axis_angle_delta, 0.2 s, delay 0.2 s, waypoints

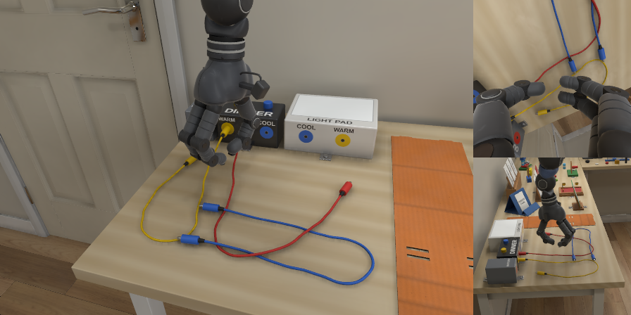R 717 28 834, -14 3 -99, -96 25 14, 22, tips 0 -23 159, 15 21 160, -15 21 160. Camera 269 -295 1191, 70 46 -55, 51 -86 -7

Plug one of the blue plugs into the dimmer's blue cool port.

position: -5.3 -0.7 -0.5; rotation: 0.01 -0.25 0.97 26.8; gripper: 2.3; thumb: 0.0 0.0 0.0; index: 0.0 0.0 0.0; middle: 0.0 0.0 0.0
